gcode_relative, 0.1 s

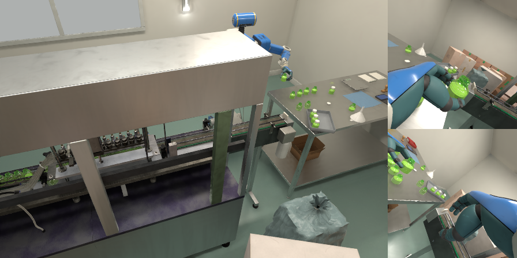R 521 -73 1182, 32 10 -94, 77 55 32, 52, tips 15 13 124, 21 80 125, 4 80 125. L 520 235 1101, 53 -78 -34, -83 -56 0, 42, tips 16 -16 124, 22 -73 125, 5 -73 125. Base. Camera 2271 -1223 2236, -73 25 -63, 32 95 0

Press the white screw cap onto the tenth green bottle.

T1 G91 G1 X0.0 Y-0.3 Z0.0 A0.0 B0.0 C0.0 S52.1
T2 G91 G1 X0.0 Y0.0 Z0.0 A0.0 B0.0 C0.0 S27.2
M100 (base) 3.1 29.1 0.0
